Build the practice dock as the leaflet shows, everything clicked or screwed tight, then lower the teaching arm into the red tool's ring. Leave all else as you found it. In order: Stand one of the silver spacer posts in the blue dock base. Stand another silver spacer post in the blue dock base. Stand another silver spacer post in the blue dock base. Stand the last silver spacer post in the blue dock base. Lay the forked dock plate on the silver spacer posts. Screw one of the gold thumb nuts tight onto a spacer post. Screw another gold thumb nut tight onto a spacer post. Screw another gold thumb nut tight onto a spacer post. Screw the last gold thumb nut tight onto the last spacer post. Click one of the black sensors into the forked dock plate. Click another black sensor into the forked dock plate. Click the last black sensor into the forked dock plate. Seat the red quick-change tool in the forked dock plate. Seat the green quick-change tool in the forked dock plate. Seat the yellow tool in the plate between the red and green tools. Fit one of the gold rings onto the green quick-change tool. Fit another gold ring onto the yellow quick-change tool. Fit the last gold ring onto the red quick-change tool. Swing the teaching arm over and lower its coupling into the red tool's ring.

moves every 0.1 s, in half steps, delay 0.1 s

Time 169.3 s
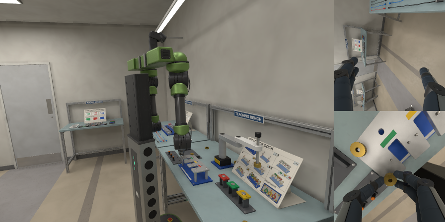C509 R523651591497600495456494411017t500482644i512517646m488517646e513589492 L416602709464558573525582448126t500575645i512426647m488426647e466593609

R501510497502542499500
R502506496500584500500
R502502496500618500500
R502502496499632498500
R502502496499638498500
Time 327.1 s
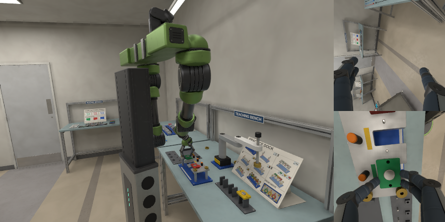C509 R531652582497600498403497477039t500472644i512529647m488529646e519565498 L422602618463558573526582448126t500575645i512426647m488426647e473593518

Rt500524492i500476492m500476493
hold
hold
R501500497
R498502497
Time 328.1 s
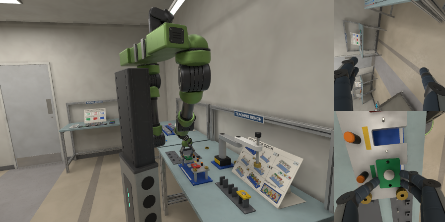C509 R531654581497600498403497477039t500472644i512529646m488529646e519563499 L422602618463558573526582448126t500575645i512426647m488426647e473593518

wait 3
R501502497500500500500t500519495i500482495m500482495
R501500497t500506499i500494499m500494499
Rt500499500i500501500m500501500
R501494497t500498500i500502500m500502500
R501468497t500497500i500503500m500503500
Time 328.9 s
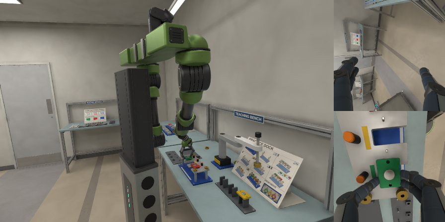C509 R531654582498600498403498477043t500471644i512531647m488531647e519563499 L422602618463558573526582448126t500575645i512426647m488426647e473593518

R502440492t500496500i500503500m500503500
R510422476500502500500t500494501i500505500m500505500
R520422452500504500500t500494501i500504500
R539438422500506500500
R554458398500508500500
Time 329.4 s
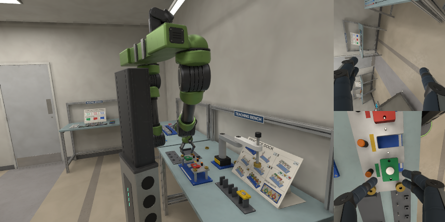C509 R533642578498600498403498478055t500464645i512536647m488536647e520574488 L422602618463558573526582448126t500575645i512426647m488426647e473593518

R566480380500510500500
R573496370499510498500
R575508366499508498500
R577514365
R578516366
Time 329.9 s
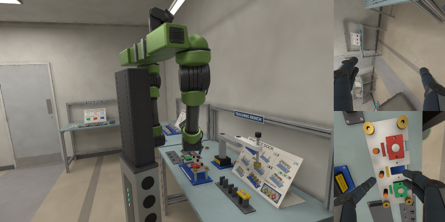C509 R547640555498600499401498484056t500463645i512536647m488536647e525587464 L422602618463558573526582448126t500575645i512426647m488426647e473593518

R578518369499502498500
R578518369
R578520369
R577520368502498499500
R577520368
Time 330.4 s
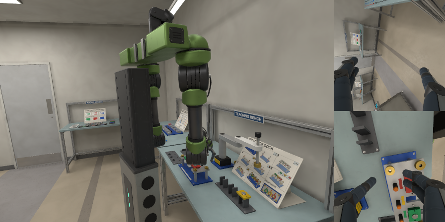C509 R562643529498600499401498485056t500463645i512536647m488536647e525593441 L422602618463558573526582448126t500575645i512426647m488426647e473593518

R574518367501496497500
R572518368501494497500
R568518366
R567518364501494497500
R566518363501494497500
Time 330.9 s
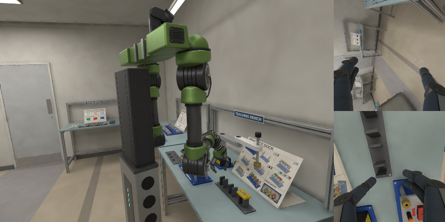C509 R577647503499600500402499481056t500463645i512536647m488536647e518593422 L422602618463558573526582448126t500575645i512426647m488426647e473593518

R563518362501494497500
R559520363499494498500
R552520367499494498500
R541524387
R531528414501496497500
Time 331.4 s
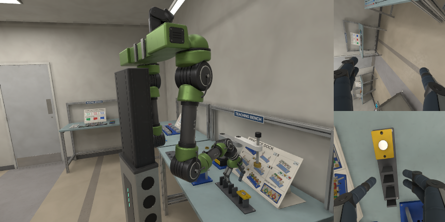C509 R589651476499600500403499477056t500463645i512536647m488536647e505591417 L422602618463558573526582448126t500575645i512426647m488426647e473593518

R517538447
R508546473
R502538489
hold
R499508498
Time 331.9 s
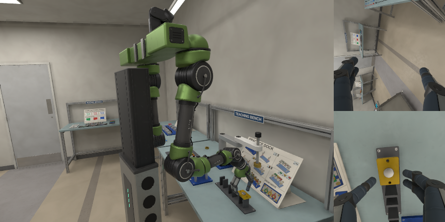C509 R592659467500600500403500476056t500463645i512536647m488536647e502591418 L422602618463558573526582448126t500575645i512426647m488426647e473593518

hold
hold
hold
R500502500t500504500i500496500m500496500
Rt500512500i500488500m500488500
R500502500t500512500i500488500m500488500
